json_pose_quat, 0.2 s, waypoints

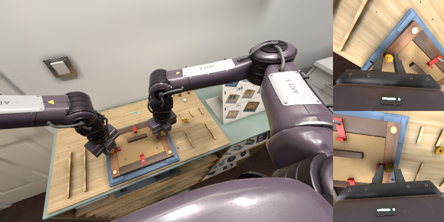R 429 -121 72, 0 0 -100, 21 -98 0, 27. L 429 110 70, 0 0 -100, 59 -81 0, 27. Base. Camera 128 -27 632, 58 -22 -78, -35 -94 0
{"right": {"position": [0.429, -0.121, 0.072], "rotation": [0.001, -0.995, -0.104, 0.000], "gripper": 0.027}, "left": {"position": [0.429, 0.110, 0.070], "rotation": [0.001, 0.951, 0.310, -0.002], "gripper": 0.027}, "base": [0.000, 0.000, 0.000]}

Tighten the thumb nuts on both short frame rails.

{"right": {"position": [0.429, -0.121, 0.080], "rotation": [0.000, -0.934, -0.357, 0.000]}, "left": {"position": [0.429, 0.108, 0.079], "rotation": [0.001, 0.838, 0.545, -0.002]}}
